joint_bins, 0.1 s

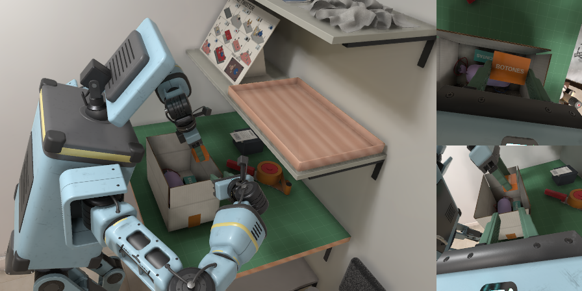R joints 106 73 -80 119 -33 52 -64, 410 -174 1124, -1 93 -38, 100 1 0, 36. L joints 140 17 -100 118 -87 79 97, 412 15 1087, 36 -2 -93, -6 -100 0, 62. Torso joints 448. Base. Camera 11 -954 1861, 36 73 -58, 92 -39 7

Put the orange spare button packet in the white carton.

128 128 128 128 128 128 128 83 120 123 121 129 116 123 136 138 128 128 128 128
